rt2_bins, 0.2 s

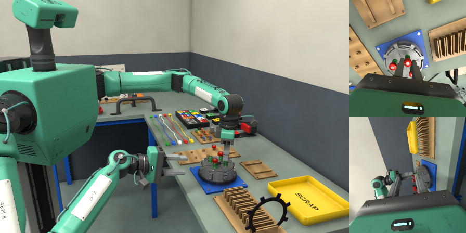R 535 5 148, 85 50 -16, -14 -8 -99, 40. L 666 185 107, -1 -1 -100, 2 -100 1, 21. Base. Camera 714 -750 585, -25 91 -33, 97 26 0

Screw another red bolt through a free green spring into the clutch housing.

0 128 128 128 128 128 128 161 128 128 128 128 126 45 221 128 128 128
